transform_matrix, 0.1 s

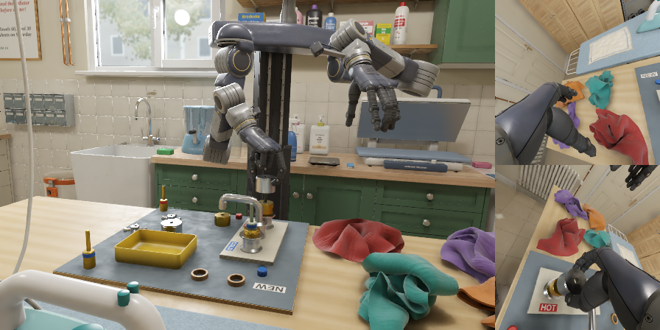R 399 -194 154, 1 0 -100, 75 66 0, 46, tips 15 15 124, 24 75 126, 7 75 125, -10 40 59, -21 40 54. L 546 -16 310, 0 0 -100, -100 0 0, 96, tips 15 12 123, 21 -106 124, 4 -106 125, -13 -107 122, -28 -104 102. Base. Camera 1223 -492 352, -94 28 -18, 28 96 3
right matrix: -0.656 0.755 0.008 0.399 0.755 0.656 -0.002 -0.194 -0.006 0.004 -1.000 0.154; gripper: 0.046; thumb: 0.015 0.015 0.124; index: 0.024 0.075 0.126; middle: 0.007 0.075 0.125; ring: -0.010 0.040 0.059; little: -0.021 0.040 0.054
left matrix: 0.001 -1.000 -0.002 0.546 -1.000 -0.001 0.001 -0.016 -0.001 0.002 -1.000 0.310; gripper: 0.096; thumb: 0.015 0.012 0.123; index: 0.021 -0.106 0.124; middle: 0.004 -0.106 0.125; ring: -0.013 -0.107 0.122; little: -0.028 -0.104 0.102
base: 0.000 0.000 0.000

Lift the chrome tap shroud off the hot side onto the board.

right matrix: -0.656 0.755 0.007 0.399 0.755 0.656 0.002 -0.194 -0.003 0.006 -1.000 0.170; gripper: 0.031; thumb: 0.016 0.030 0.122; index: 0.023 0.067 0.125; middle: 0.006 0.068 0.123; ring: -0.010 0.040 0.058; little: -0.021 0.040 0.053
left matrix: 0.001 -1.000 -0.003 0.546 -1.000 -0.001 0.002 -0.016 -0.002 0.003 -1.000 0.310
